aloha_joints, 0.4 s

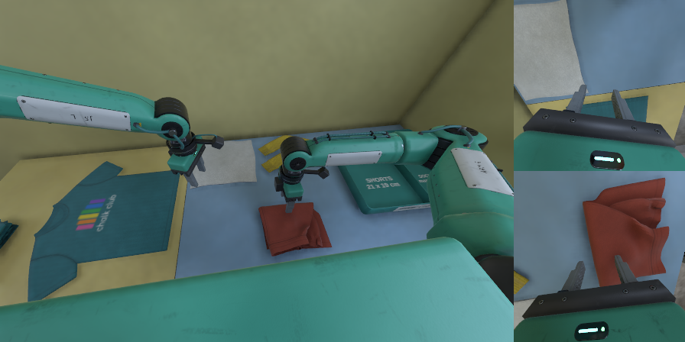R joints 76 44 -92 128 82 -88 -6, 392 -150 56, -14 0 -99, -99 1 14, 58. L joints 118 33 -123 121 -77 65 -31, 471 129 153, 0 0 -100, -94 34 0, 49. Torso joints 563. Base. Head -8 52. Camera 129 -11 587, 61 -8 -79, -14 -99 0
[2.062, 0.582, -2.139, 2.115, -1.350, 1.128, -0.549, 0.45, 1.318, 0.777, -1.599, 2.233, 1.440, -1.532, -0.099, 0.52, 0.563, 0.000, 0.000, 0.000, -0.138, 0.907]

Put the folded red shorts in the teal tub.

[2.062, 0.582, -2.139, 2.115, -1.350, 1.128, -0.548, 0.45, 1.309, 0.776, -1.604, 2.229, 1.428, -1.526, -0.101, 0.52, 0.563, 0.000, 0.000, 0.000, -0.139, 0.907]
